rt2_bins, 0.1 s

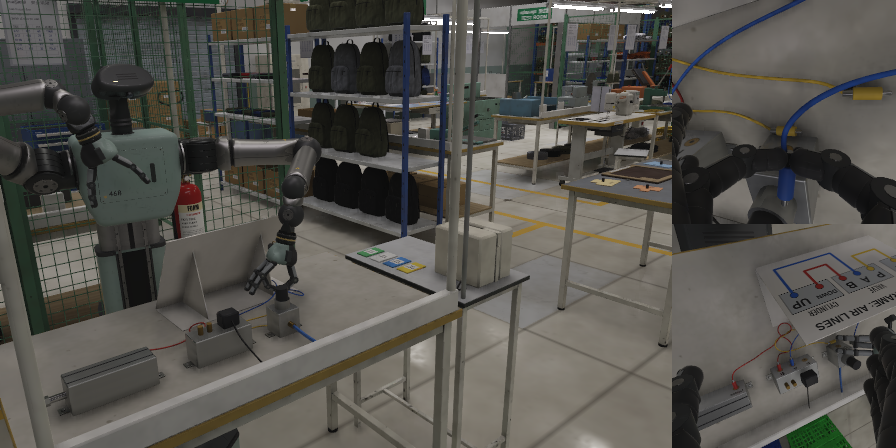R 288 -61 420, 0 34 -94, 0 94 34, 126, tips 0 -75 145, 23 74 147, 0 74 147, -23 74 147. L 457 310 90, 8 -32 -94, 8 95 -31, 1, tips 0 13 128, 23 -77 145, 0 -5 130, -23 -77 145. Base. Camera 1862 -260 754, -84 47 -29, 49 87 -2

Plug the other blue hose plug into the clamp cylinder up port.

0 128 128 128 128 128 128 0 128 128 128 128 128 128 128 128 128 128 128 128 130 105 127 127 129 133 255 128 128 128 128 128 128 128 128 128 128 128 128 128 128 128
